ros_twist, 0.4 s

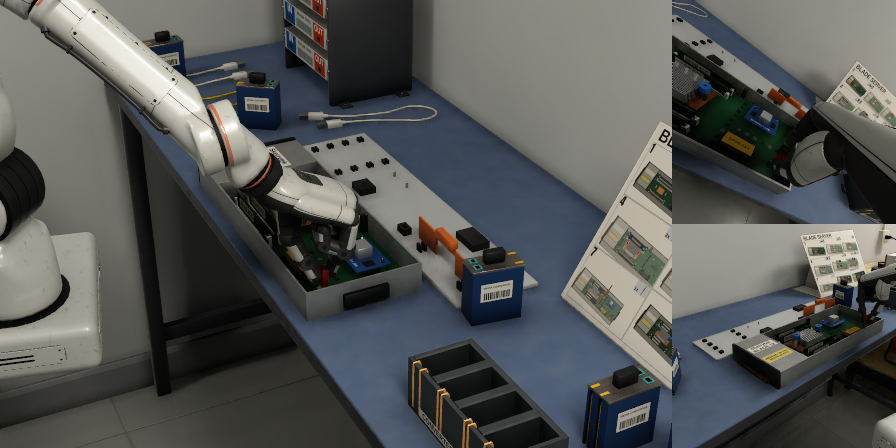R 517 -120 940, 6 1 -100, 98 18 6, 0, tips 21 54 176, 23 80 178, 9 64 89, -14 60 80, -31 59 73. Base. Camera 286 -1494 1805, 16 86 -49, 98 -19 -2

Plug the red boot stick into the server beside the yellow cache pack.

twist: {linear: {x: 0.001, y: 0.004, z: -0.001}, angular: {x: 0.00, y: 0.00, z: 0.00}}
gripper: {position: 0.000}
thumb: {thumb_x: 0.002, thumb_y: -0.002, thumb_z: 0.004}
index: {index_x: 0.000, index_y: 0.000, index_z: 0.000}
middle: {middle_x: 0.000, middle_y: 0.000, middle_z: 0.000}
ring: {ring_x: -0.002, ring_y: 0.004, ring_z: -0.004}
little: {little_x: 0.000, little_y: 0.000, little_z: 0.000}
cmd_vel: {linear: {x: 0.000, y: 0.000}, angular: {z: 0.000}}
